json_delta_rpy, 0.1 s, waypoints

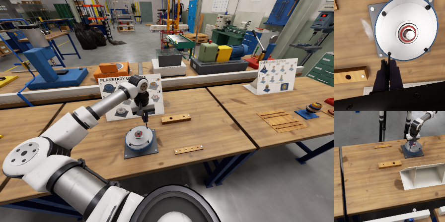R 651 198 148, 0 0 -100, -44 90 0, 5. Base. Camera 252 13 607, 72 12 -68, 16 -99 0

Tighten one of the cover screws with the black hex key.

{"arm": {"position": {"x": -0.1, "y": 0.0, "z": -1.9}, "rotation": {"roll": 0.0, "pitch": 0.1, "yaw": 56.8}, "grip": 0.00}, "base": {"forward": -0.1, "left": 0.1, "turn_left": 0.0}}
